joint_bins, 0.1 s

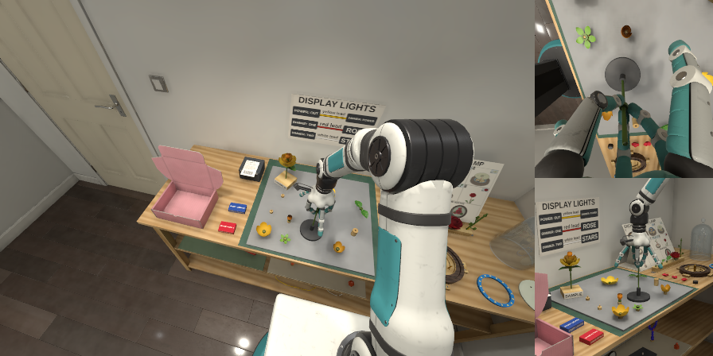R joints -14 35 109 -1 36 75, 549 124 171, 0 -1 -100, 49 -87 1, 10, tips 0 -12 146, 94 -30 143, 7 11 147, -8 11 146, -101 -33 139. Torso joints 793. Base. Camera 19 207 937, 64 16 -75, 24 -97 0

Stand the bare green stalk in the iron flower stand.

128 129 128 128 127 128 0 128 128 128 128 128 128 128 128 128 128 128 128 128 128 128 128 128 128 128
